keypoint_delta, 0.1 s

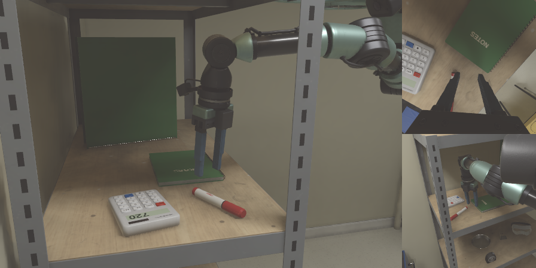R 15 264 717, -8 99 10, 71 -1 71, 44. Camera 315, 0 26 97, 100 0 0

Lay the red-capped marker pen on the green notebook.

R509499463506498485501504473
